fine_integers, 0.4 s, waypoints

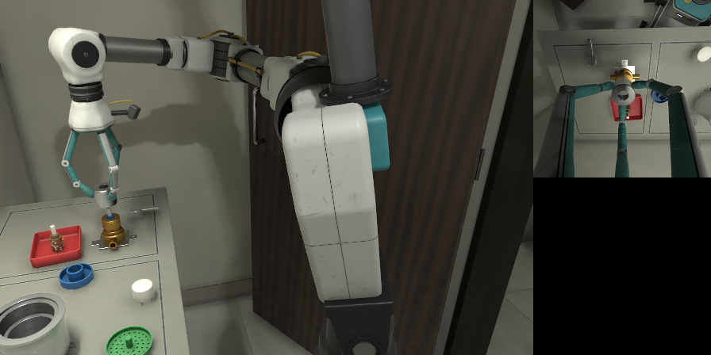R 524 -251 123, 1 -1 -100, 16 99 -1, 38, tips 0 -23 199, 23 14 199, -23 14 199. Base. Camera 88 512 548, 10 -89 -44, -99 -12 0
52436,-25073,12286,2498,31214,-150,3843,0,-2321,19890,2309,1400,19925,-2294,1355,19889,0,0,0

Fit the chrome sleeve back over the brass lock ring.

52087,-24645,9581,2494,31265,-91,2400,0,-889,19501,111,98,19128,-281,163,19229,62,5,5
